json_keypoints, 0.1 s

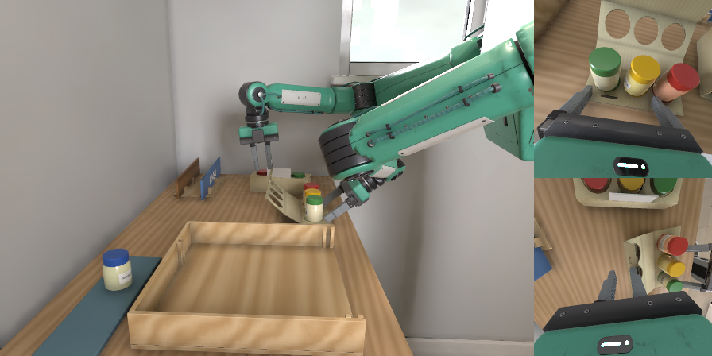R 670 -212 124, -12 -4 -99, -96 -24 13, 26. L 474 -184 18, 74 19 -64, 25 -97 0, 110. Base. Camera 353 816 390, 27 -92 -27, -96 -29 1
{"right": {"points": [684.9, -206.7, 243.4, 692.2, -206.3, 121.5, 648.3, -217.1, 127.4]}, "left": {"points": [384.5, -207.1, 94.6, 490.2, -246.8, 17.9, 457.2, -121.1, 17.5]}, "base": [0.0, 0.0, 0.000]}

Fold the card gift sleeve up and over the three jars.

{"right": {"points": [657.5, -214.1, 258.8, 652.8, -216.5, 136.7, 609.3, -227.2, 147.3]}, "left": {"points": [386.8, -205.4, 86.9, 490.8, -245.4, 8.3, 457.9, -119.6, 8.2]}, "base": [0.2, 0.0, 0.000]}
